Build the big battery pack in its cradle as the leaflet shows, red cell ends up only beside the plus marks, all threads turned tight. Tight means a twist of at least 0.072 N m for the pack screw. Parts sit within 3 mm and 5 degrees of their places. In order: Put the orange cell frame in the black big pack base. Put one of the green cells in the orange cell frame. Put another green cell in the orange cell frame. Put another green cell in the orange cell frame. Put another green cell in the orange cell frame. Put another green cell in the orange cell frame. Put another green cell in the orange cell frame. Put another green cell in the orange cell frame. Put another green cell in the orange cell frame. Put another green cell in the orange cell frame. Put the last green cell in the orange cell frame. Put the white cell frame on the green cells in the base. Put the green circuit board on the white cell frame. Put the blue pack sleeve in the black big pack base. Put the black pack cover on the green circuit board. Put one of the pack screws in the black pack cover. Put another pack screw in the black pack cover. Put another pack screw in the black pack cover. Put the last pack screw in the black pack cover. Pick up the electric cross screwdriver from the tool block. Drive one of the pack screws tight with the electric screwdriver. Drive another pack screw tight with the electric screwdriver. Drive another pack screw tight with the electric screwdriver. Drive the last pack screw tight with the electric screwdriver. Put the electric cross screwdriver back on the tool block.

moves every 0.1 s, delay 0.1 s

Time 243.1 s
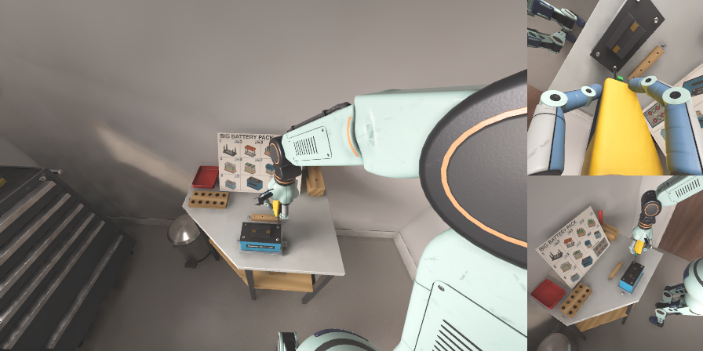C546 R517628336500600501489499599040t500474645i530510645m479515645e543516270

R500500500500498500500
R500497500501498500500
R500494500501498500500
R500493500
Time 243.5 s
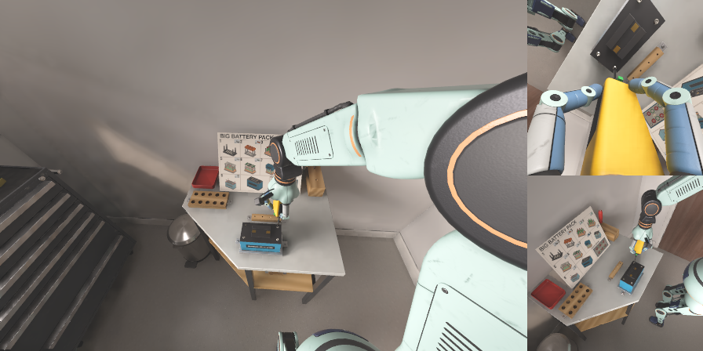C546 R517627336500600501486499599040t500474645i529511645m478514645e544515268

hold
R500499500i470487486m527484485
hold
R500498500
R501489501
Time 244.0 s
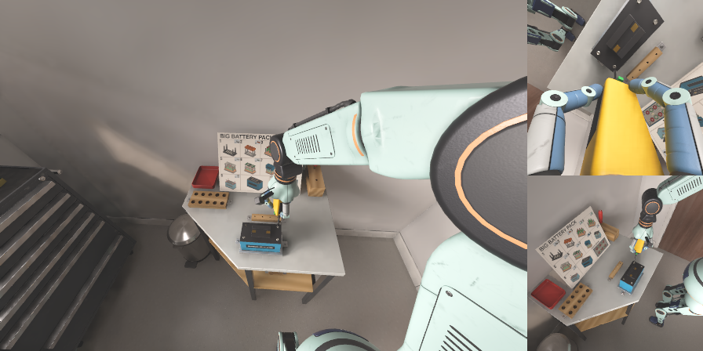C546 R517626336500600501486499599040t500474645i529511646m477515646e544515268

R503481504
R511480513500502500500i470486485m527485484
R519485524500503500500
R526495533500504500500
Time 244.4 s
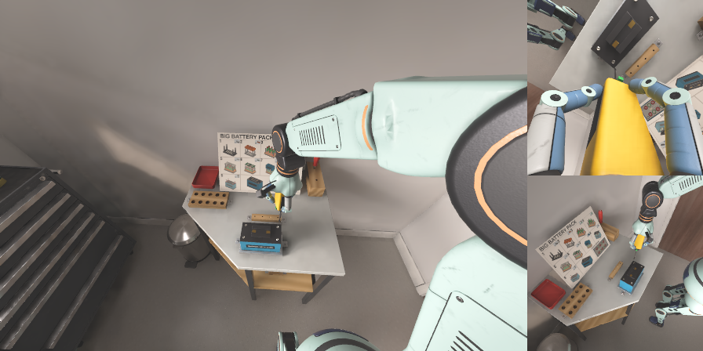C546 R520619340500600502487498599040t500474645i529511646m478515646e545515268

R529504537500505499500
R531508539500506499500
R531509539500506500500
R531509539500505500500
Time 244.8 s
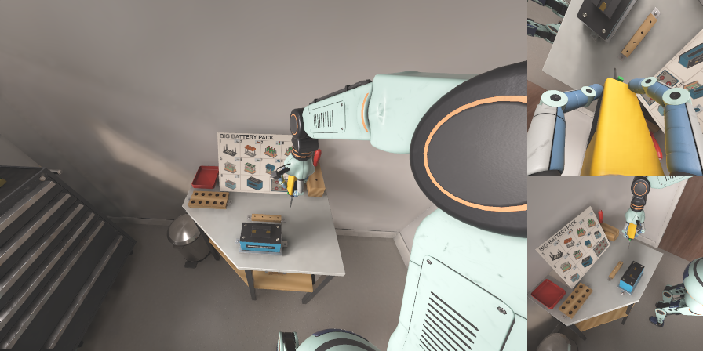C546 R533621356500600501495499600040t500474645i529511645m478515646e547521280

R531509539501505499500
R530510539501506499500
R530510538501506500500i471485485m528485484
R530509538501505500500
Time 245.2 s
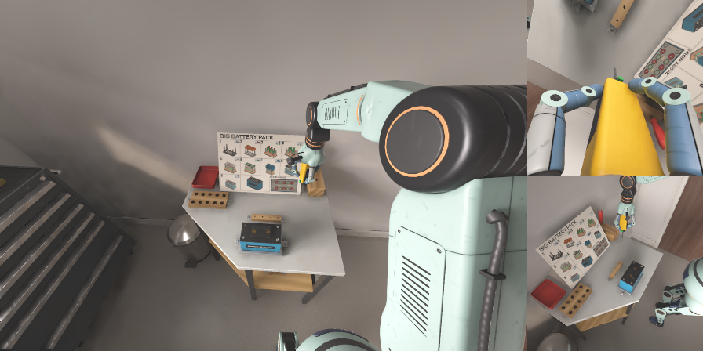C546 R547625373500600500504500600040t500474645i529511645m478515646e551531294

R531508539501505499500
R530509539501505499500
R529509537501505500500
R526508533501505500500
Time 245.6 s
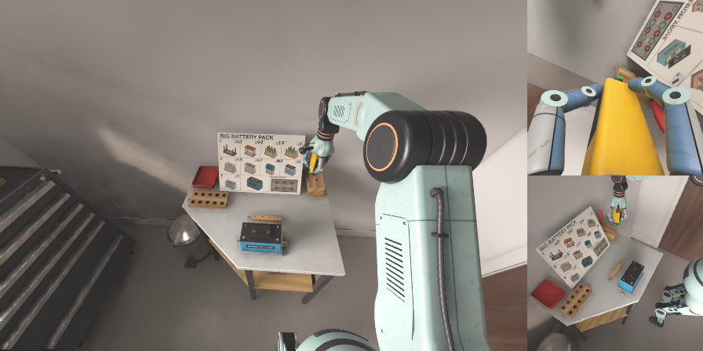C546 R561629390501600501511499599040t500474645i530510645m478516646e557545307

R522506528501504500500
R517505522501503499500
R513504518501502499500
R507502510
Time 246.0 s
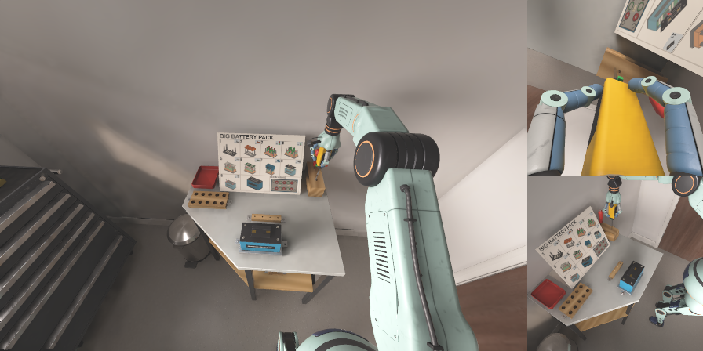C546 R570632402501600501517499599040t500474645i530510645m478516646e561560316

hold
hold
hold
R500499500
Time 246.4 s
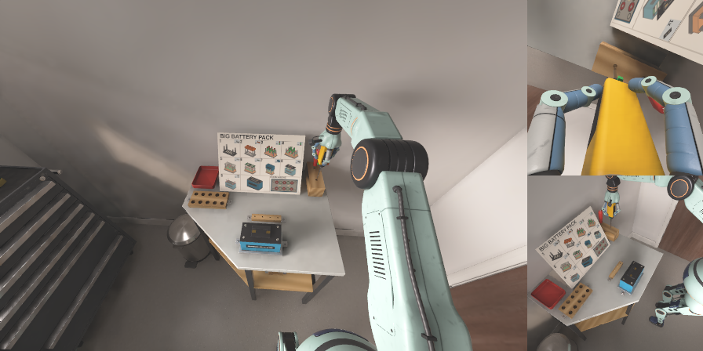C546 R571633403501600501517498598040t500474645i530510645m478516646e561560316

R500501500
R500504500
R499505499500501499500
R499505499
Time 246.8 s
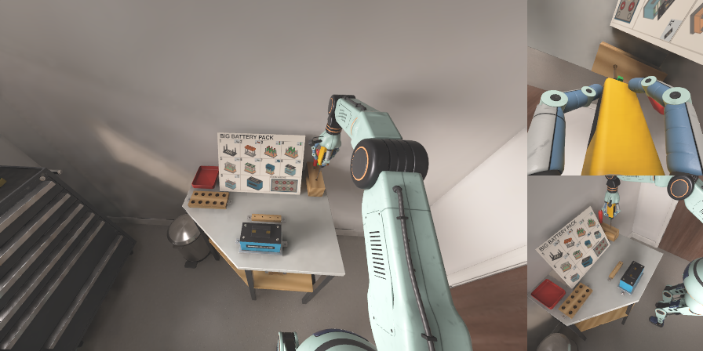C546 R571634403502600501518498598040t500474645i530510645m478516646e561561316

R500504500
R501505500
R500505500
R500504500
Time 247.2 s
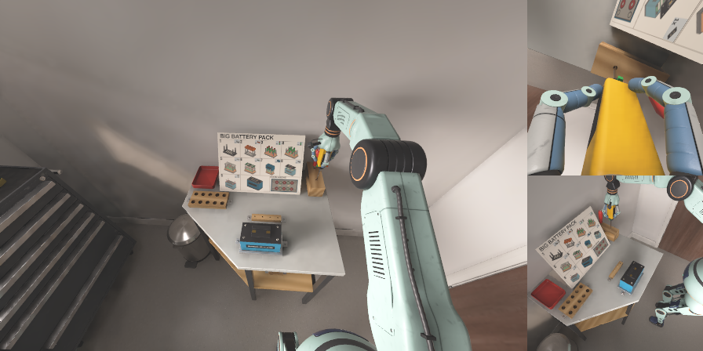C546 R571637403502600501518498598040t500474645i530510645m479516645e561561317

R500504500
R500504499
R500505499
R500504500
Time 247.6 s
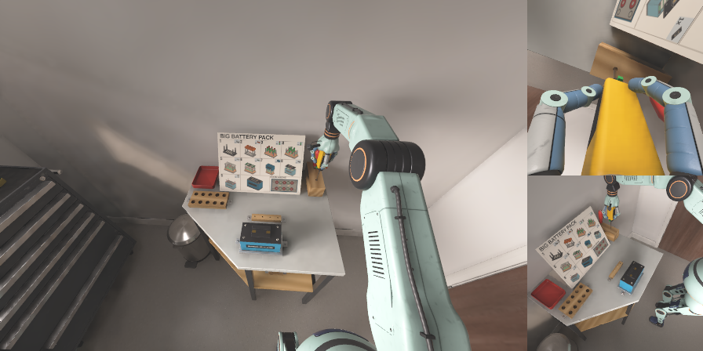C546 R571639403502600501518498598040t500474645i530510645m479516645e561562317

R500505500
R500505500
R500505500
R500504500i470487485m527483483
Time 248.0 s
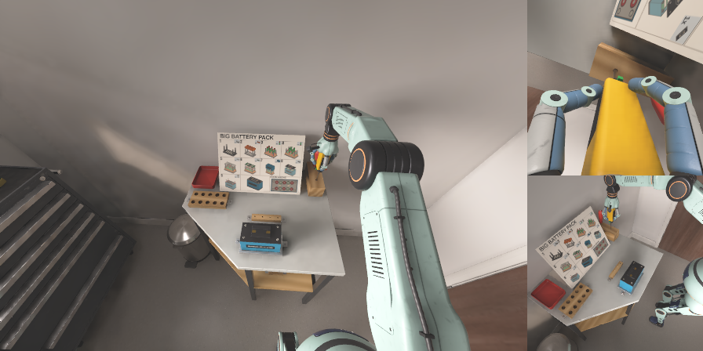C546 R571642403502600501518498598040t500474645i530510645m479516646e561563317

R500504499
R500505499
R500505500
R500505500
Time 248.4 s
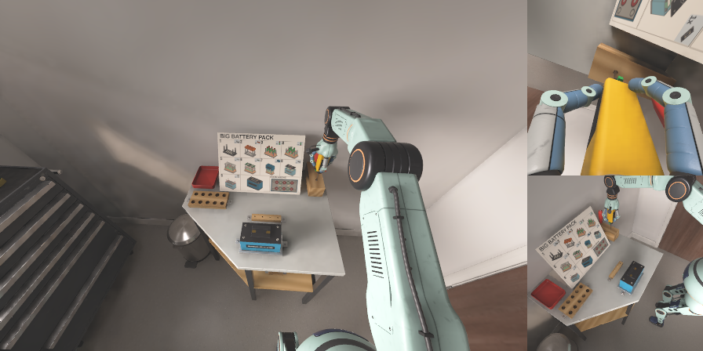C546 R571644403502600501518498598040t500474645i530510645m478515645e561563318

R500505500
R501504500
R501504500
R500504499
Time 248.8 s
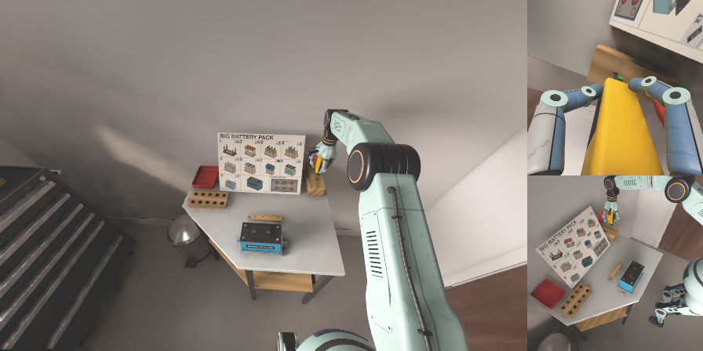C546 R571647403502600501518498598040t500474645i530510645m478515645e561564318

R500505499
R500505500
R500505500
R500504500
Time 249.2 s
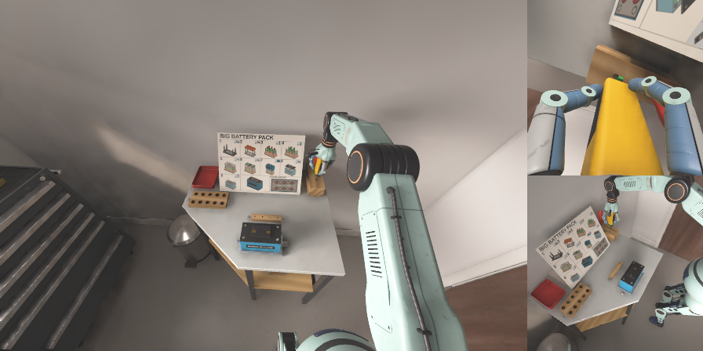C546 R571649403502600501518498598040t500474645i530510645m478515645e561565318

R500503499
R500503499t500514494i478490491m520488489
Rt500504499i493497499m506496498
R500500500t500499500i501501500m499501500
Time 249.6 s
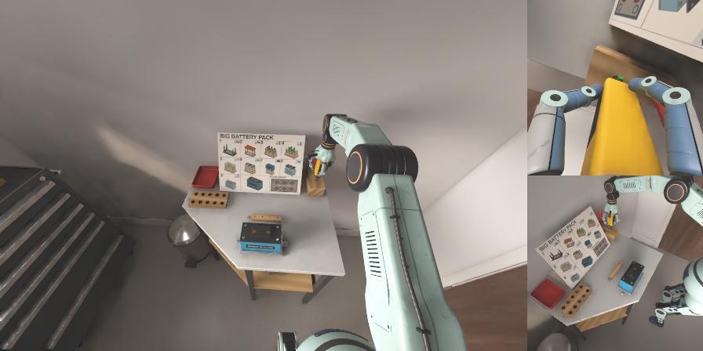C546 R571651403502600501518498598040t500474645i530511646m478515646e561566319

Rt500497500i502501500m497502500
Rt500494500i504503500m495503500
Rt500485500i510509500m486506500
Ri508510500m488505500
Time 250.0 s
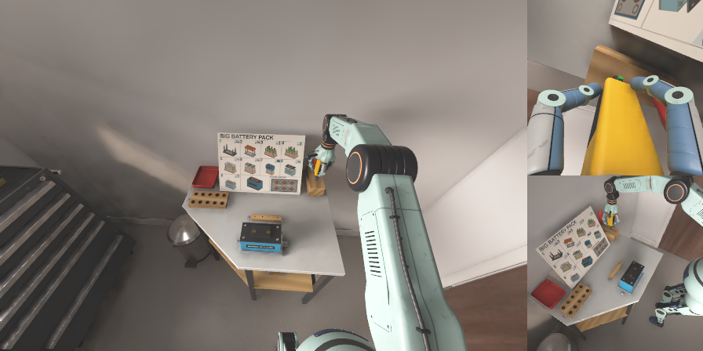C546 R571651403502600501518498598050t500468646i534513646m474518646e561566319

Rt500492500i502507500
Rm497501500
Rt500499501
hold
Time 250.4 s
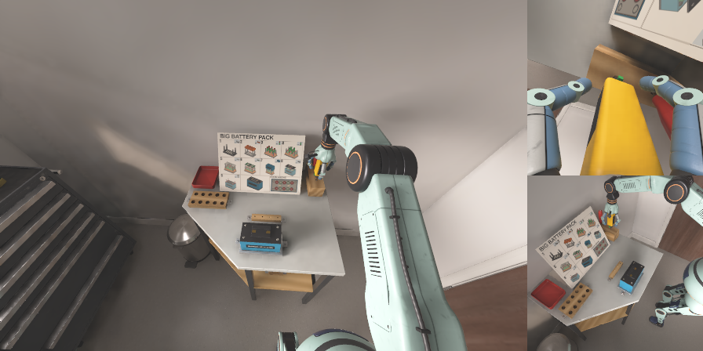C546 R571651403502600501518498598070t500457646i538522646m463522646e561566319

hold
R500488500
R500474500
R500459500
R500450500
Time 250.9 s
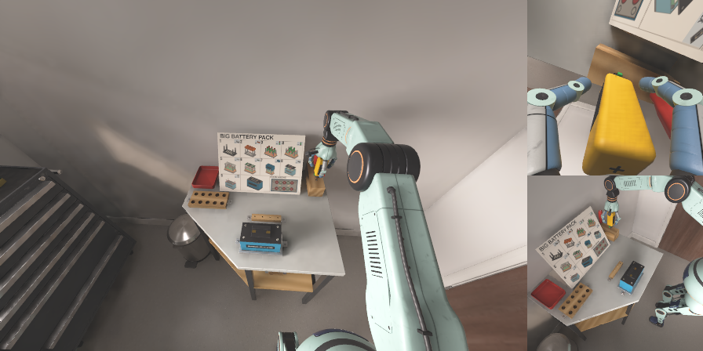C546 R571643403502600501518498598070t500457647i538522646m463522646e561562317

R500449498
R500455494
R499467480
R498479464
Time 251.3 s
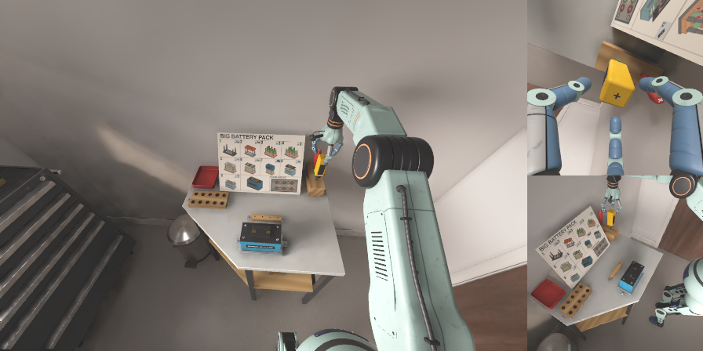C546 R571623401502600502518498598070t500457647i538522646m463522646e560552312

R498487455
R498493454
R499497464
R499498477
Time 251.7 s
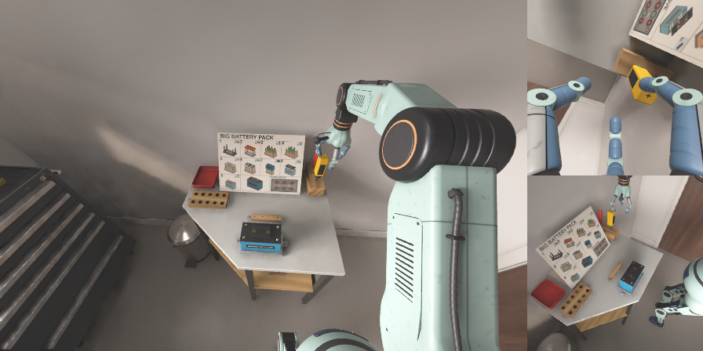C546 R570618383502600502518497598070t500457647i538522646m463522646e559533296

R499499490
hold
hold
hold
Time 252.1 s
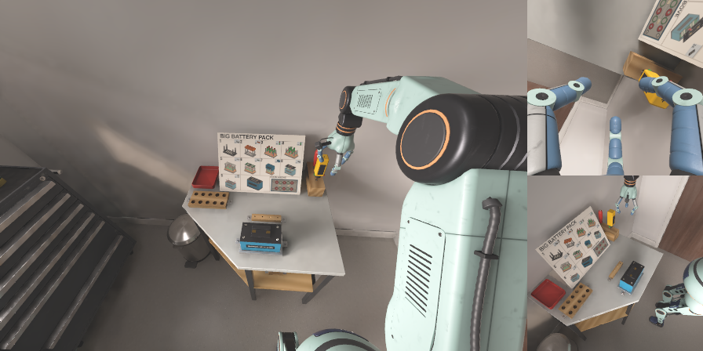C546 R569617378502600502518498598070t500457647i538522646m463522646e559531294

hold
hold
hold
hold
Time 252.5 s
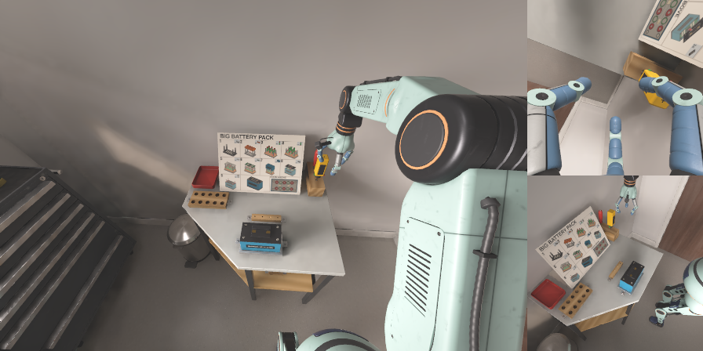C546 R569617378502600501518498598070t500457647i538522646m463522646e559531294

hold
hold
hold
hold
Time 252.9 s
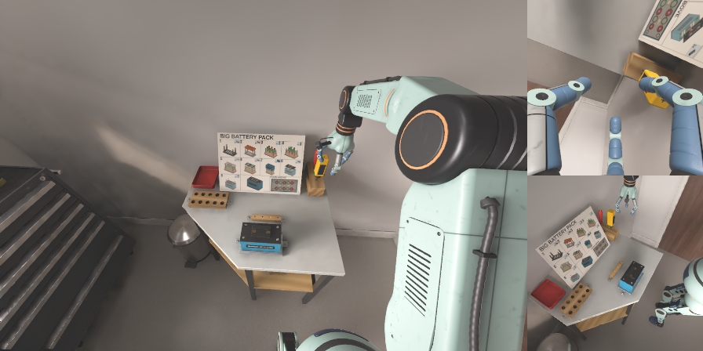C546 R569617378502600501518498598070t500457647i538522646m463522646e559531294

done
